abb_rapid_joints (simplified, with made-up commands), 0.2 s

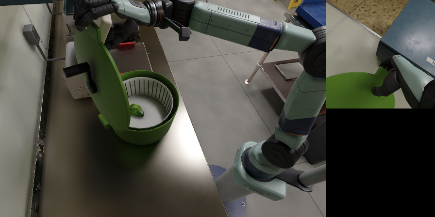R joints 29 20 34 72 88 48 -95, 647 153 496, 55 67 -50, 31 39 87, 68, tips 15 5 124, 21 88 126, 4 88 125, -13 90 122, -27 84 111. Camera 371 454 776, 17 -54 -82, -92 -39 7
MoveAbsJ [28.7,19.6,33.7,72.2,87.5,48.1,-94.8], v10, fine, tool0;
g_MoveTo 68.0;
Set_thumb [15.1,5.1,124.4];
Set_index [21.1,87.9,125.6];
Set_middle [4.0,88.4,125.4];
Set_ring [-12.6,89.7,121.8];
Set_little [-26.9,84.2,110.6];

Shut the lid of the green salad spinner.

MoveAbsJ [29.2,19.9,34.0,74.3,89.1,48.7,-97.7], v80, fine, tool0;
g_MoveTo 49.4;
Set_thumb [15.1,16.1,124.4];
Set_index [21.1,76.9,125.6];
Set_middle [4.0,76.4,125.4];
Set_ring [-12.6,77.7,121.8];
Set_little [-27.9,78.6,109.3];
